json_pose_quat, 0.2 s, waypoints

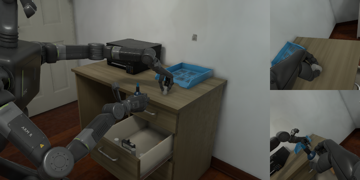R 566 136 418, 2 97 -23, 100 0 9, 31, tips 15 24 124, 21 70 125, 4 69 125, -13 67 121, -28 66 109. L 735 336 374, -1 -1 -100, -98 -18 1, 17, tips 16 -29 125, 22 -60 126, 4 -62 126, -12 -54 122, -27 -56 109. Camera 527 -878 884, 2 92 -39, 100 -2 0
{"right": {"position": [0.566, 0.136, 0.418], "rotation": [0.413, -0.536, -0.573, -0.463], "gripper": 0.031, "thumb": [0.015, 0.024, 0.124], "index": [0.021, 0.070, 0.125], "middle": [0.004, 0.069, 0.125], "ring": [-0.013, 0.067, 0.121], "little": [-0.028, 0.066, 0.109]}, "left": {"position": [0.735, 0.336, 0.374], "rotation": [0.005, 0.770, -0.639, 0.000], "gripper": 0.017, "thumb": [0.016, -0.029, 0.125], "index": [0.022, -0.060, 0.126], "middle": [0.004, -0.062, 0.126], "ring": [-0.012, -0.054, 0.122], "little": [-0.027, -0.056, 0.109]}}

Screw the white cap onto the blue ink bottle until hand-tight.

{"right": {"position": [0.566, 0.136, 0.419], "gripper": 0.016, "thumb": [0.015, 0.045, 0.118], "index": [0.020, 0.058, 0.122], "middle": [0.004, 0.063, 0.123], "ring": [-0.012, 0.064, 0.121]}, "left": {"position": [0.735, 0.335, 0.400], "rotation": [0.005, 0.770, -0.639, 0.001], "gripper": 0.002, "thumb": [0.017, -0.046, 0.120], "index": [0.021, -0.052, 0.123], "middle": [0.004, -0.054, 0.123], "little": [-0.028, -0.056, 0.109]}}
